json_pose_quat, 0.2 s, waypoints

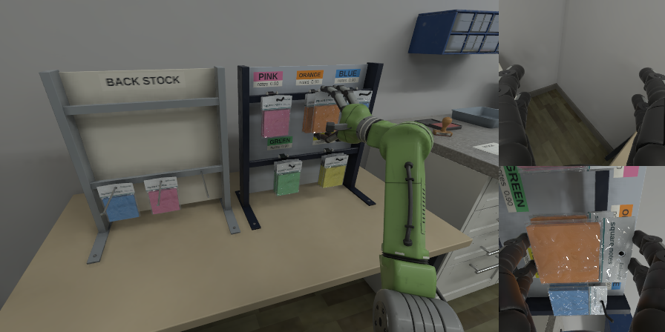R 765 -280 337, 97 24 -1, 1 -1 100, 112, tips 18 -65 148, 18 64 147, -18 64 147, -18 -63 147. L 325 586 371, 52 83 -20, 85 -48 21, 126, tips 18 74 147, 18 -74 147, -18 -74 147, -18 74 147. Base. Head -5 27. Camera 124 -7 510, 89 -8 -46, -9 -100 0
{"right": {"position": [0.765, -0.280, 0.337], "rotation": [0.428, 0.441, 0.556, 0.559], "gripper": 0.112, "thumb": [0.018, -0.065, 0.148], "index": [0.018, 0.064, 0.147], "middle": [-0.018, 0.064, 0.147], "ring": [-0.018, -0.063, 0.147]}, "left": {"position": [0.325, 0.586, 0.371], "rotation": [0.246, -0.634, -0.446, -0.582], "gripper": 0.126, "thumb": [0.018, 0.074, 0.147], "index": [0.018, -0.074, 0.147], "middle": [-0.018, -0.074, 0.147], "ring": [-0.018, 0.074, 0.147]}, "base": [0.000, 0.000, 0.000], "head": [-0.087, 0.472]}

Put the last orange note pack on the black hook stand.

{"right": {"position": [0.775, -0.277, 0.331], "rotation": [0.429, 0.441, 0.556, 0.560], "gripper": 0.098, "thumb": [0.018, -0.053, 0.150], "index": [0.018, 0.045, 0.150], "middle": [-0.018, 0.044, 0.150], "ring": [-0.018, -0.042, 0.150]}, "left": {"position": [0.325, 0.587, 0.371]}, "head": [-0.088, 0.474]}
